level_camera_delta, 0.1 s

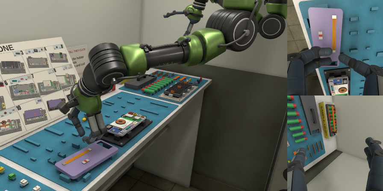R 164 122 1322, -67 64 37, -56 -76 31, 126, tips 0 -75 146, 12 74 147, -12 74 147. L -137 359 607, -5 100 2, -77 -5 64, 12, tips 0 15 130, 12 -14 131, -12 -14 131. Base. Camera 425, 2 35 94, 100 -6 0

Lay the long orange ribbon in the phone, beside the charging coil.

R500500500500500500500t500499500i500500500m500500500 L469507447504488504500t500500500i500500500m500500500 B500500500
